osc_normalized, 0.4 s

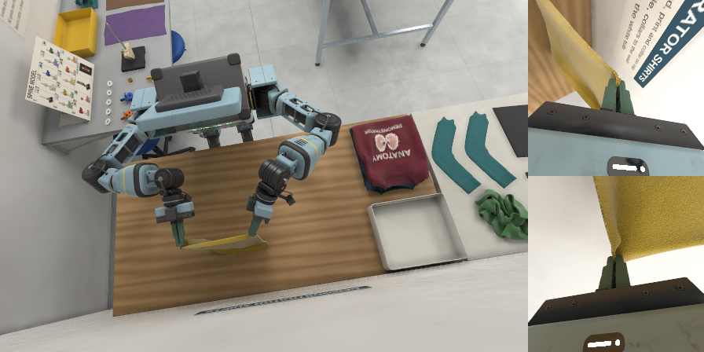R 636 -116 410, 95 0 -31, 0 100 -1, 3. L 643 119 416, 63 -48 -61, 69 0 72, 4. Base. Camera 766 212 1270, -33 -3 -94, 16 98 -9

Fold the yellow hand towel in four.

[-0.369, -0.002, -0.222, 0.003, 0.168, 0.010, 0.99, -0.372, 0.000, -0.222, -0.001, 0.169, -0.011, 1.00, 0.000, 0.000, 0.000]
